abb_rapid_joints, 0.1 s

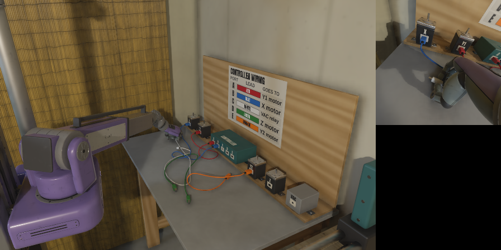R joints -56 76 250 -36 -48 91, 571 651 -4, 6 34 -94, 98 -17 0, 0, tips 18 34 103, 19 60 104, 7 37 87, -9 31 79, -18 32 70. Torso joints 709. Base. Camera 195 -793 716, 28 88 -39, 95 -32 -4
MoveAbsJ [-55.9,75.8,250.4,-35.9,-48.3,90.6], vmax, fine, tool0;
g_MoveTo 0.0;
Set_thumb [18.0,33.9,103.4];
Set_index [19.1,59.5,103.7];
Set_middle [6.7,36.5,86.8];
Set_ring [-8.9,31.3,78.6];
Set_little [-18.2,32.0,70.4];
Set_torso [709.1];
Set_base [0.0,0.0,0.0];

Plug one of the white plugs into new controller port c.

MoveAbsJ [-55.9,75.7,250.7,-35.9,-48.2,90.6], vmax, fine, tool0;
Set_thumb [17.4,36.2,103.5];
Set_index [19.1,57.8,103.3];
Set_middle [6.7,36.6,87.0];
Set_ring [-8.8,31.1,77.7];
Set_little [-17.9,32.2,71.1];
